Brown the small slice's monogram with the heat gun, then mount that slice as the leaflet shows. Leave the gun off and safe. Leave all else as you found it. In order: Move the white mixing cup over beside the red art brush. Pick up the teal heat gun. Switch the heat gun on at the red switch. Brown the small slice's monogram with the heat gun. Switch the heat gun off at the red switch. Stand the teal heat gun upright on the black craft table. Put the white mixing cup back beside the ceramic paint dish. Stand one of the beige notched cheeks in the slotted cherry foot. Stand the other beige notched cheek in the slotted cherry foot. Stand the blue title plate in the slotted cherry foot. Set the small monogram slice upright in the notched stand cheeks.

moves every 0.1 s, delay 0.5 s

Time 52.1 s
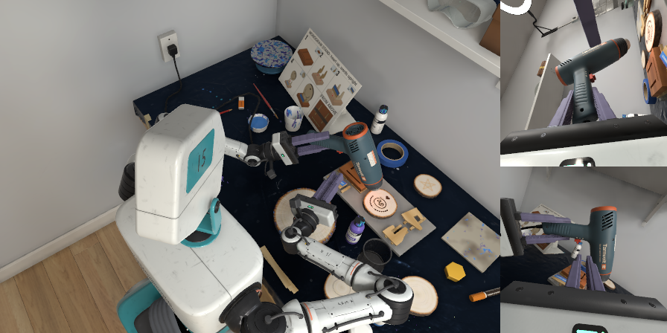C554 R568760421558501582577466446012e581736315 L565751453591459491541591501042e434750465

R500500499
hold
R500500500500500500540 L499497502
R500500500500500500540 L493491510
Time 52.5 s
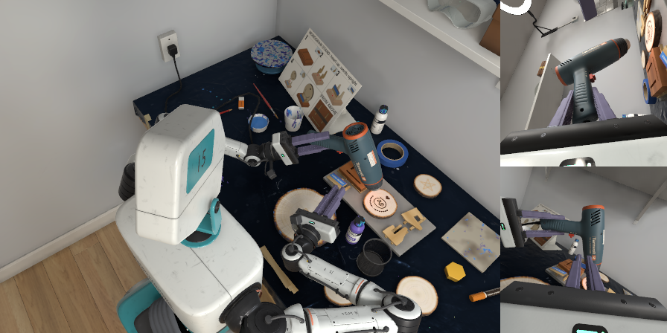C554 R568760412558501582577466446012e582736310 L565751453591459491541591501042e434750465

R500500500500500500540 L485485520
R499499500500500500540 L479481528497499500500
R500499500500500500540 L475481533495498503500
R500499500500500500540 L471483537490496507500
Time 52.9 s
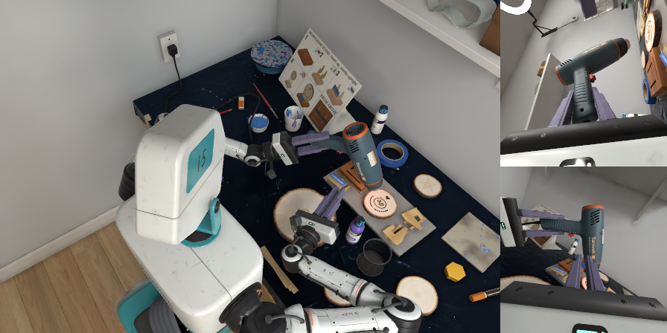C554 R568760412558501581577466446012e582736310 L565751453591460491541591501042e434750465

R500500499500500500540 L468487537485494512500
R499500499500500500540 L468491534481494515500
R499500499500500500540 L469494530479495515500
R500500500500500500521 L471498526478495514500
